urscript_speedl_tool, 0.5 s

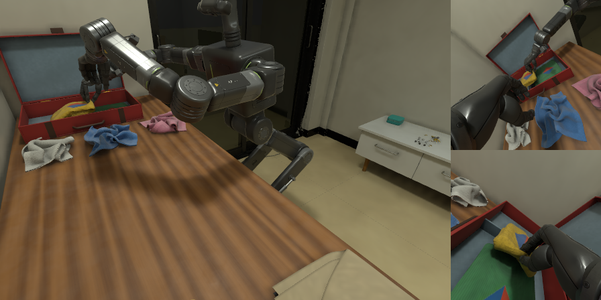R -639 383 1114, -30 93 -20, -78 -36 -51, 3, tips 13 35 125, 22 52 126, 3 53 127, -13 48 122, -28 49 109. L -421 229 845, -16 97 19, 62 24 -74, 30, tips 15 -24 124, 21 -69 125, 4 -69 125, -12 -70 122, -28 -72 109. Base. Camera 471, 0 51 86, 100 0 0

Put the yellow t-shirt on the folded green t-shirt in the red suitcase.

speedl(in_tool([0.000, -0.077, -0.023, 0.09, -0.01, 0.00]), a=5) # right
rq_move(255) # right
set_thumb([0.000, 0.000, 0.000]) # right
set_index([0.000, 0.000, 0.000]) # right
set_middle([0.000, 0.000, 0.000]) # right
set_ring([0.000, 0.000, 0.000]) # right
set_little([0.000, 0.000, 0.000]) # right
speedl(in_tool([0.000, 0.000, 0.000, 0.00, 0.00, 0.00]), a=5) # left
rq_move(174) # left
set_thumb([0.000, 0.000, 0.000]) # left
set_index([0.000, 0.000, 0.000]) # left
set_middle([0.000, 0.000, 0.000]) # left
set_ring([0.000, 0.000, 0.000]) # left
set_little([0.000, 0.000, 0.000]) # left
set_base([0.000, 0.000, 0.000])
